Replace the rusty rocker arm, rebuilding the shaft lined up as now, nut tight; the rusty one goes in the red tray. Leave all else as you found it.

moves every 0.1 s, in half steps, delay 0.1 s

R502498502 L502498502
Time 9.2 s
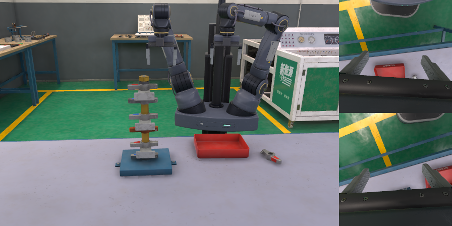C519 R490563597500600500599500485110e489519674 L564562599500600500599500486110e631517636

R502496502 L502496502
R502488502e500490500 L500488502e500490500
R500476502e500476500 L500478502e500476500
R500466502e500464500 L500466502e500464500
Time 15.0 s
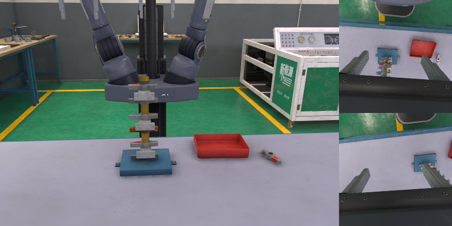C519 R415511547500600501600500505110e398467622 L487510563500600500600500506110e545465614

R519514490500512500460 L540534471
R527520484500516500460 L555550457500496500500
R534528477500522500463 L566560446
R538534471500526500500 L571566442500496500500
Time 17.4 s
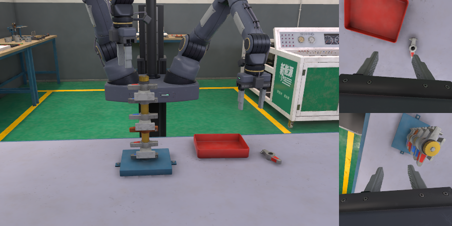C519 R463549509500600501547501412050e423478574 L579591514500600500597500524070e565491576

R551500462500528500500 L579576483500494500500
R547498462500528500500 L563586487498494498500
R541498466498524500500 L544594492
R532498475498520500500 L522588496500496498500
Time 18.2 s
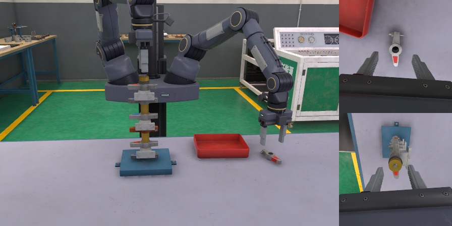C519 R478549497500600501519501402050e437486564 L597621510500600501596500529070e573512566

R498498502
hold
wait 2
R496498502 L496496502
R496496504 L496494502
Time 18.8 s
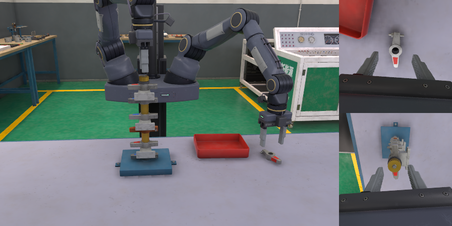C519 R478549497500600500519500402050e437486564 L597622510500600500596500529070e574513566

hold
hold
R496500502
hold
R496504502 L498502502500500500492
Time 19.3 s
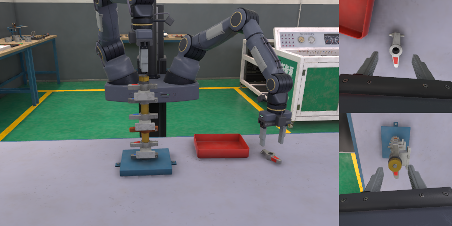C519 R478549497500600500519500402050e437486564 L596622510500600500596500529070e574512566

R498510504 L498510502
R498522504 L500524500
R498530504 L500538500
R496534504 L500546500
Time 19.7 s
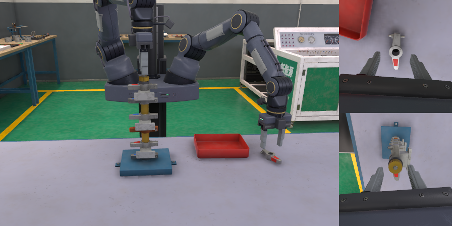C519 R478552498500600500519500402050e437486564 L596625510499600500596501529062e574514565

R496528502 L498548500
R496518502500500500460 L498540500
R498506502500500500460 L500528500
R498500502500500500460 L500516502
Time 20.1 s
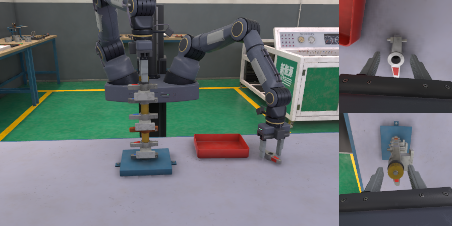C519 R478557498500600501519501402050e436487564 L596635509499600500596501529062e575521563

hold
R498498502 L498500500500498500500
R498498502500500500460 L498496500
L498496502500500500460
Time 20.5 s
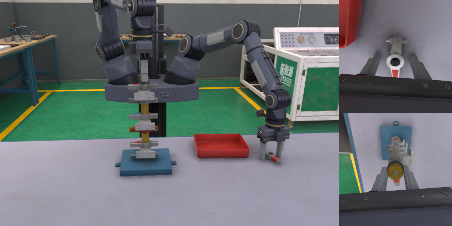C519 R478557498500600501519501402031e436487563 L597636509499600500595501530062e575523562

L498496502500500498460
L498498502500500498460
L498498500500500500460
L498498502500500500460
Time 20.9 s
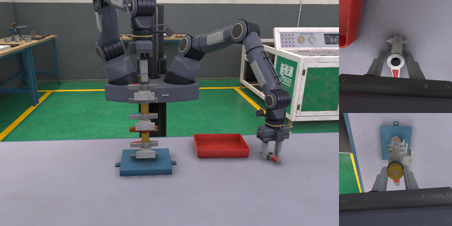C519 R478557498500600501519501402031e437487563 L597636509500600500595500530038e575523562

L498498502500500500466
hold
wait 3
R498498504500478500500 L498484502
R498498504500454500500 L498468502
